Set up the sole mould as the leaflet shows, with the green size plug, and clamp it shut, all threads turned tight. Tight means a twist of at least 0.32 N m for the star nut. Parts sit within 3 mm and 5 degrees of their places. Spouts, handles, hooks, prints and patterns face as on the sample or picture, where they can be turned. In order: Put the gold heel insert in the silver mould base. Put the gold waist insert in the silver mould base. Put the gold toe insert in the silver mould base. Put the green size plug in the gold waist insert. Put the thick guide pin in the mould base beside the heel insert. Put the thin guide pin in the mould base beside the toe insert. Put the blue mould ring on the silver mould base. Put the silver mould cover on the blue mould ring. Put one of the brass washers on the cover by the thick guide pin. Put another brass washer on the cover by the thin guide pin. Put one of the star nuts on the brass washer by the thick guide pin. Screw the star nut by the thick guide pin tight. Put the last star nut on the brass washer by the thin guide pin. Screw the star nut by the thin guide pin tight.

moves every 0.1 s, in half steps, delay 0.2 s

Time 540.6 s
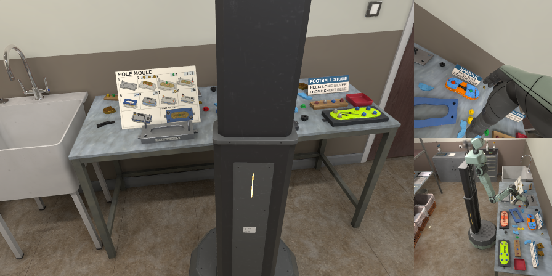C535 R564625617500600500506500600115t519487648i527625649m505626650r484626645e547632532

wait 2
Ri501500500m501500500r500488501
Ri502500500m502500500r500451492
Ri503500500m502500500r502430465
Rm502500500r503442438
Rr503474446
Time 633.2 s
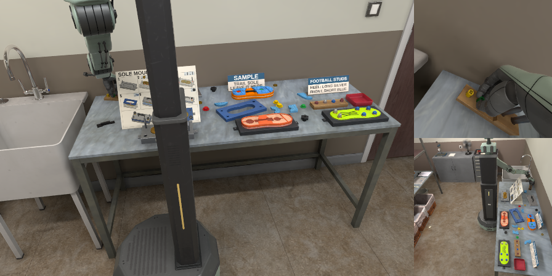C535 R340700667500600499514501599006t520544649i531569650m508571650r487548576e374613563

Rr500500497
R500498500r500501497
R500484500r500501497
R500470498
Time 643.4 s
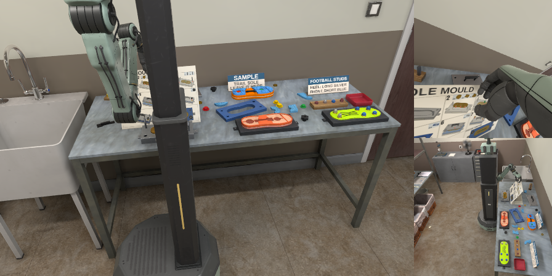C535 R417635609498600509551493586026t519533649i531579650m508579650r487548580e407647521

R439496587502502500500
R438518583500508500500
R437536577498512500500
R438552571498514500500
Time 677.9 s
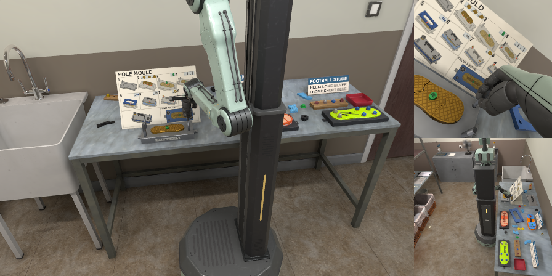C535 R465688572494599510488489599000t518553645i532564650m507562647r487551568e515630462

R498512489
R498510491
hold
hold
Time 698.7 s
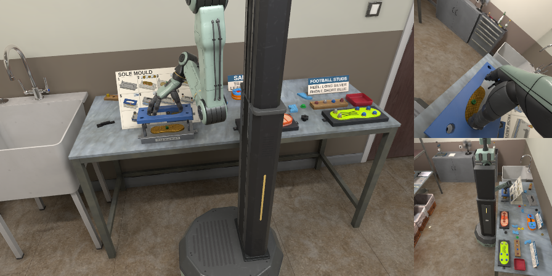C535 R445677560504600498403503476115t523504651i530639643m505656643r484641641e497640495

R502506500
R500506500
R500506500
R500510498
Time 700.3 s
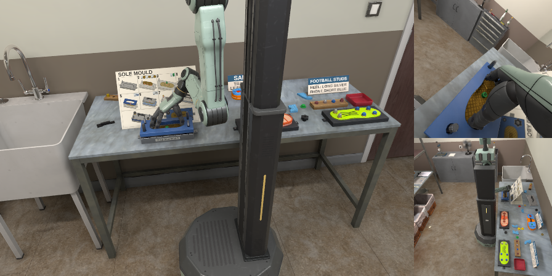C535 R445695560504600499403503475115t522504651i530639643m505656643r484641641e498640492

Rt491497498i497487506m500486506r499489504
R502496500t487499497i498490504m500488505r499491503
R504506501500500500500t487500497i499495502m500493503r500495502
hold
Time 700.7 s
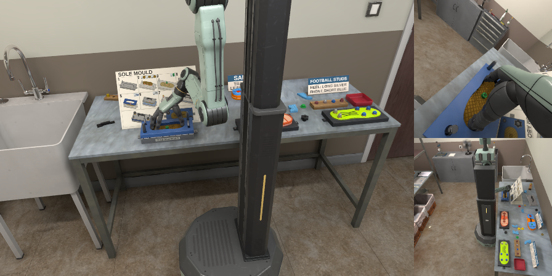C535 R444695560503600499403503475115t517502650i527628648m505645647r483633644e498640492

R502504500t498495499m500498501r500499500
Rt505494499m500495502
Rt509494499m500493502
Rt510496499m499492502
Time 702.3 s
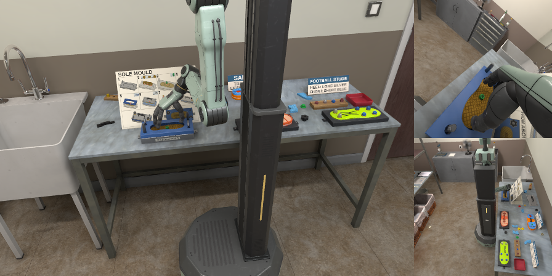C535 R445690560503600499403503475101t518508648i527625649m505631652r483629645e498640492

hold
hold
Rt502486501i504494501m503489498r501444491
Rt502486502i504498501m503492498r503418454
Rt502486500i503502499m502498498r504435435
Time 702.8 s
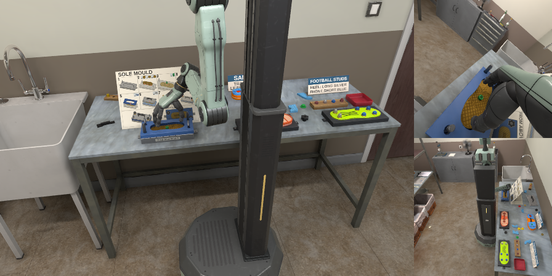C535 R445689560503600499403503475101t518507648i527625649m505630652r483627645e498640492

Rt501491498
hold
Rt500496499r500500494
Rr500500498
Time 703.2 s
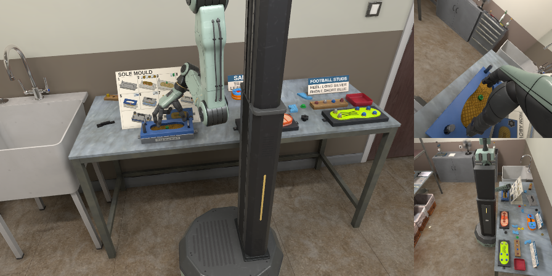C535 R445689560503600499403503475114t520489648i531621651m508625650r486548583e498640492

hold
hold
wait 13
R496490499500502500500t500503501i500503499m500498500
R492478498500506500500t500501500i500505498m501500500
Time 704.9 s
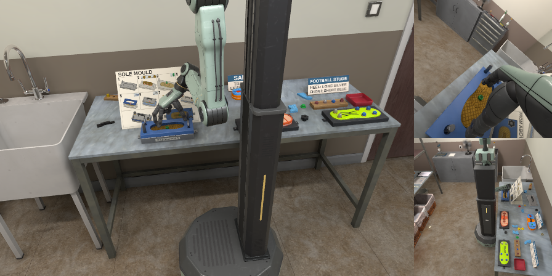C535 R445689560503600499403503475115t520487647i531620651m508625650r486548580e498640492

R482466496502512500500m500501500
R470458496502520500500m500501500
R461450492502526502500t500499500
R455444491504530503500
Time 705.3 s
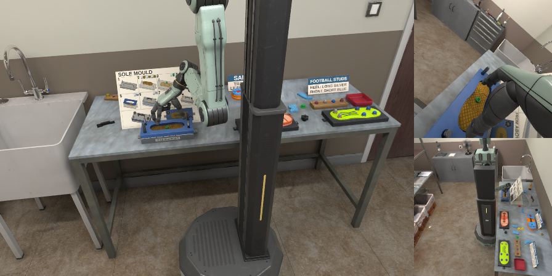C535 R442683560503600499402503482115t520488648i530620651m508625650r486548580e499640491

R453442490504532501500
R451442492504532501500
R451442492504532503500
R453444492504532503500
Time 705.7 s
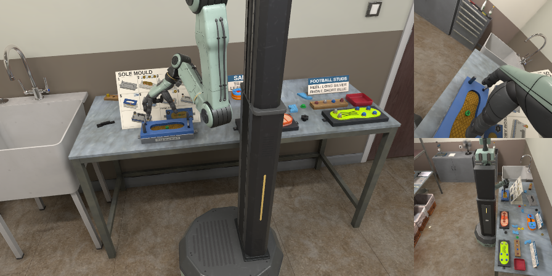C535 R432671558503600501400503506115t520487648i530620651m508625650r486548580e502639490

R459450491504528503500
R465458493504524501500
R474470497502518500500
R484480497502510500500
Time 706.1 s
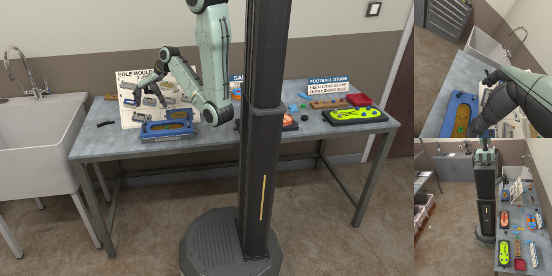C535 R422659556503600504404502528115t520487648i530620651m508625650r486548580e502640493

R492490498
hold
hold
B501500500
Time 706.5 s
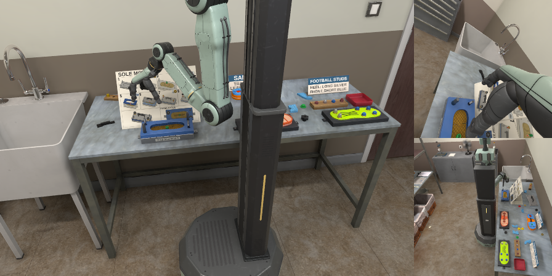C535 R419656556503600505406501535115t520487648i530620651m508625650r486548580e501640495

B507500497
B518500491
R496502499500502500500 B530500484
B541499479
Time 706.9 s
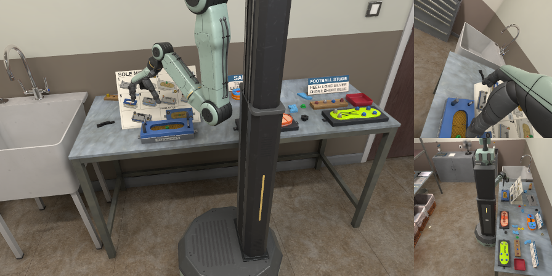C535 R417655557502600505407501536115t520487648i530620651m508625650r486548580e498640495

B549499475
R498502502 B553499474
B553499473
B549499474
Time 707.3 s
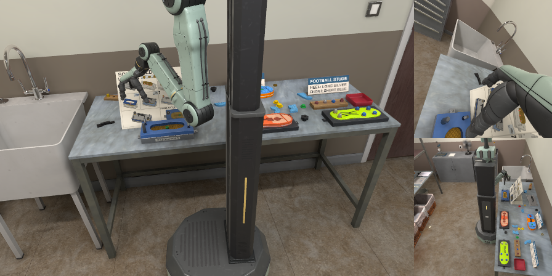C535 R400656562503600504410501543115t520487648i530620651m508625650r486548580e477640494

B543499478
R502498500 B535499483
B524499489
B511500495
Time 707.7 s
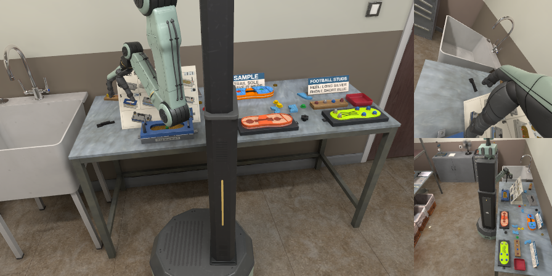C535 R385656568504600504413501549115t520487648i530620651m508625650r486548580e457640495

R506498498 B502500493
B499500481
R504498500 B499500468
B500500466
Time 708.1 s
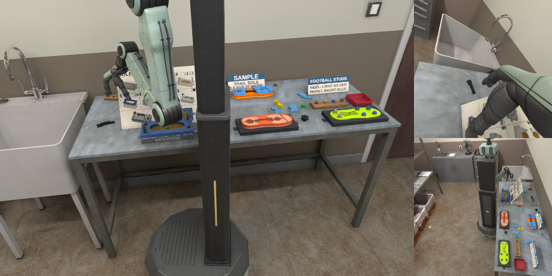C535 R385656571504600504415501552115t520487648i530620651m508625650r486548580e454640496

B500500475
hold
hold
hold
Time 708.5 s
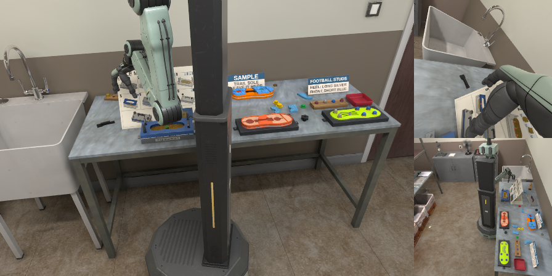C535 R390656578504600504419501558115t520487648i530620651m508625650r486548580e454640497

R500500498
hold
hold
hold
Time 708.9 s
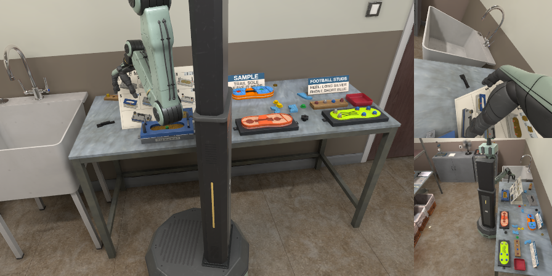C535 R390656577504600504419501558115t520487648i530620651m508625650r486548580e454640497

hold
R500484500
R500468502
R502448508500504500500
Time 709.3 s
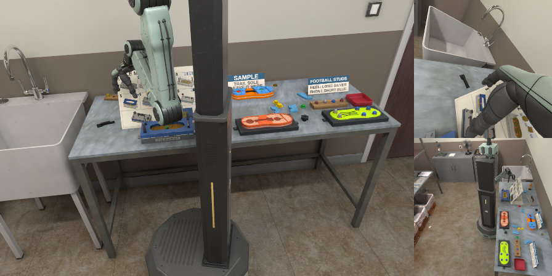C535 R390655577504600504419501558115t520487648i530620651m508625650r486548580e454640497

R507432518500510500500
R518434541500520500500
R527448563500530500500
R530460573500536502500
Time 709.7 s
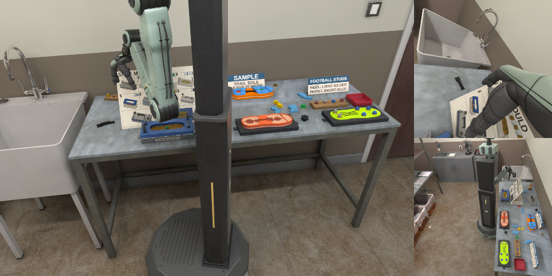C535 R392642581504600504424500565115t520487648i530620651m508625650r486548580e448640507

R530466573500538502500
R532472572500538500500
R532476572502536500500
R532478572502536500500
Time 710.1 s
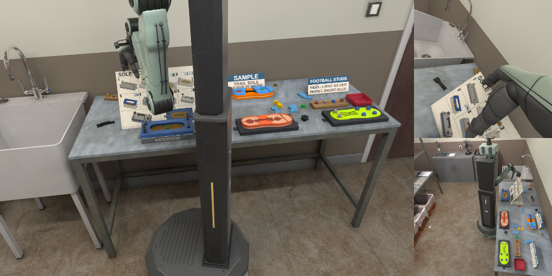C535 R399634597503600502445500583115t520487648i530620651m508625650r486548580e442639520

R530480573502538500500
R530482571504538500500
R530486569504536500500
R529492567502536500500
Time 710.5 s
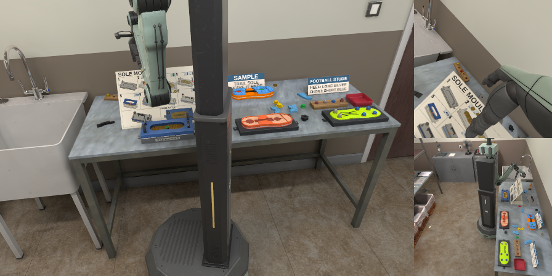C535 R406629613503600502470499595115t520487648i530620651m508625650r486548580e439636531

R531496564502536500500
R531502562502536498500
R531508560502538498500
R529516557502538500500
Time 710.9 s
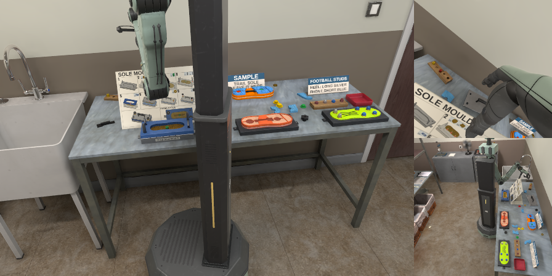C535 R413628628503600502498498600115t520487648i530620651m508625650r486548580e437633540

R529520553502536500500
R531526550502536500500
R531532548502536500500
R530540546502536500500
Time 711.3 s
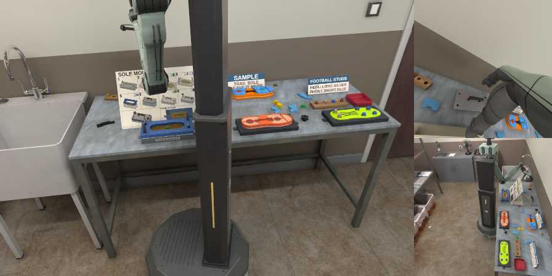C535 R420632640503600501526498597115t520487648i530620651m508625650r486548580e435630546

R528544545502536500500
R528552541502536500500
R530558536502538500500
R532562534502536500500
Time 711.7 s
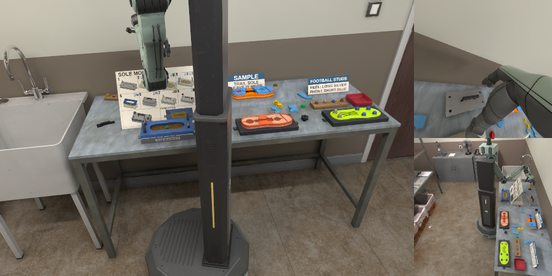C535 R426642650503600500552498586115t520487648i530620651m508625650r486548580e435628550

R532566532500536500500
R530568533500536500500
R528568533502536502500
R530570531502536502500
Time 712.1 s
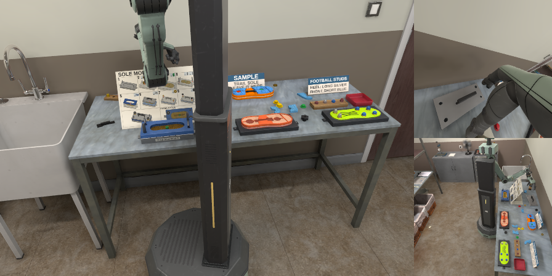C535 R433655657502600499574499568115t520487648i530620651m508625650r486548580e435625555

R530570531502536500500
R528566531502534500500
R526564529500532502500
R525558525500530502500
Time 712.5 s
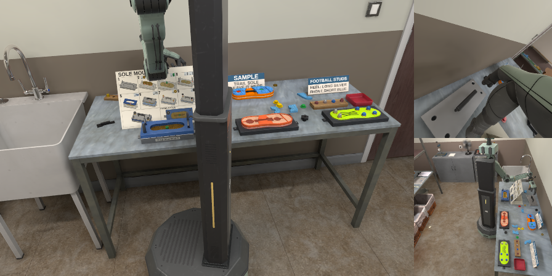C535 R440670664501600500589499545115t520487648i530620651m508625650r486548580e435620564

R521550521502526500500
R517544517502520500500
R511536511502514500500
R506526504
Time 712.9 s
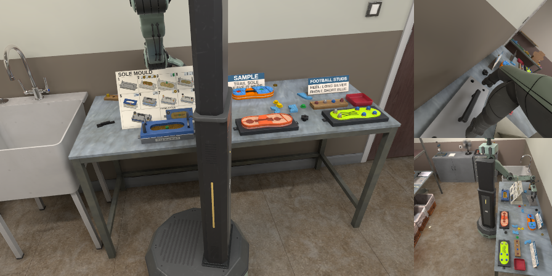C535 R445682669500600500597500526115t520487648i530620651m508625650r486548580e434611574

R502512500500502500500
R500502500
hold
hold
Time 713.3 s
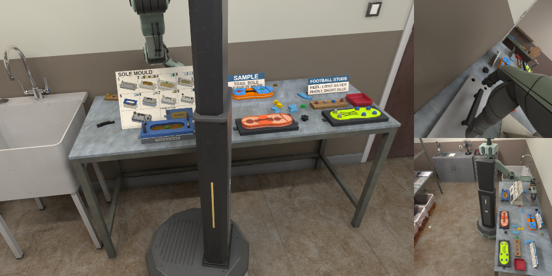C535 R445685670500600500597500523115t520487648i530620651m508625650r486548580e434608577

R500508498
R500516498
R500526498
R498532498
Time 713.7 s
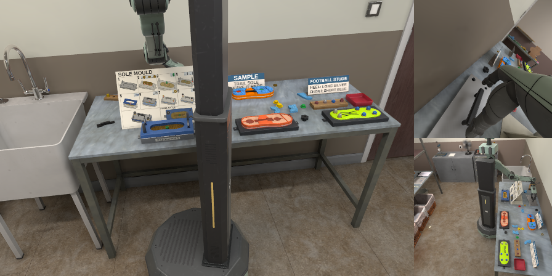C535 R445687670500600500597500523115t520487648i530620651m508625650r486548580e434608578

R498528500
R498520500
Ri501505498
Ri500505498
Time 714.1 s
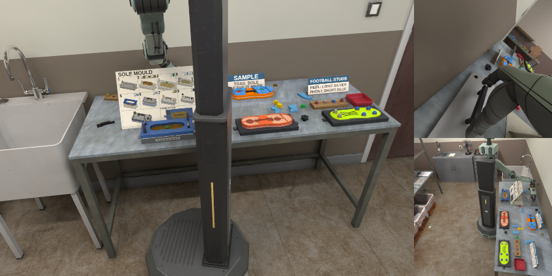C535 R445693670500600500597500523115t520487648i531622650m508625650r486548580e433604580

R500504498500500502500i500505498
Ri500505498
R500502498i500505498
Ri500505498
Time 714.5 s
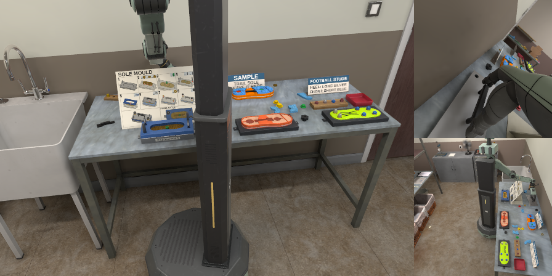C535 R445693670500600500597500523115t520487648i531623650m508625650r486548580e433605580

Ri500505498
Rt500501500i500503499m500498500
Rt500504501i500501500m500494500
Rt500505501
Rt500507501m500494500
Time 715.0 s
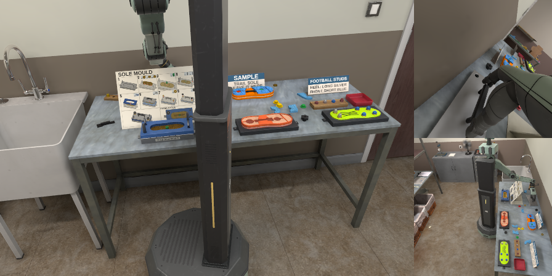C535 R445694670500600500597500523115t520489648i531625649m508623650r486548580e433605580

Rt500506500m500499500
Rt500508502i500494502m500496501r500500499
Rt500524504i499486504m500487501r500500497
Rt501540502i499479505m500478500r500500496
